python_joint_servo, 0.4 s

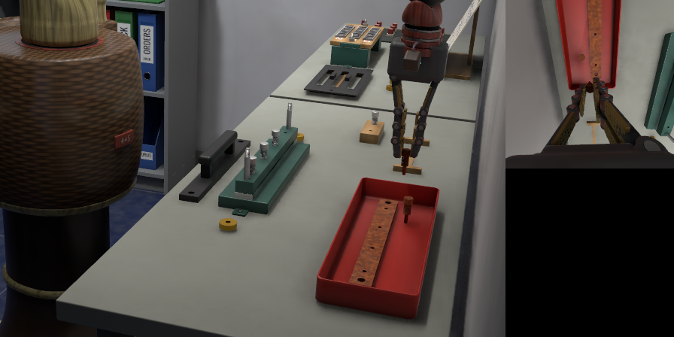R joints -1 50 17 53 0 60 -103, 809 10 124, 0 0 -100, -97 -23 0, 13. Torso joints 253. Base. Camera 1203 -1258 574, -45 82 -36, 87 49 5
arm.servo_j([-0.010, 0.873, 0.294, 0.925, 0.005, 1.046, -1.795])
arm.gripper.move(0.013)
torso.move(0.253)
base.move(0.000, 0.000, 0.000)

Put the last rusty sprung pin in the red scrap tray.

arm.servo_j([-0.002, 0.941, 0.268, 0.858, 0.003, 1.061, -1.802])
arm.gripper.move(0.008)
